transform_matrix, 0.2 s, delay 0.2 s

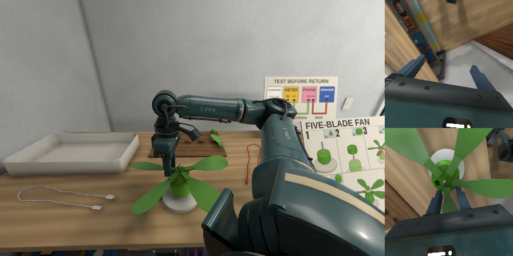R 355 -348 118, -1 1 -100, -43 90 1, 34. L 485 191 287, 0 0 -100, 0 100 0, 110. Base. Head -55 24. Camera 82 -76 428, 52 -75 -41, -82 -57 0
right matrix: -0.902 -0.431 -0.008 0.355 -0.431 0.902 0.012 -0.348 0.002 0.014 -1.000 0.118; gripper: 0.034
left matrix: -1.000 -0.001 0.001 0.485 -0.001 1.000 -0.001 0.191 -0.001 -0.001 -1.000 0.287; gripper: 0.110
base: 0.000 0.000 0.000
head: -0.965 0.424

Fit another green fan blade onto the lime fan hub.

right matrix: -0.910 -0.414 -0.008 0.360 -0.414 0.910 0.012 -0.355 0.002 0.015 -1.000 0.136
left matrix: -1.000 0.000 0.000 0.485 0.000 1.000 0.000 0.191 0.000 0.000 -1.000 0.287
head: -0.963 0.424
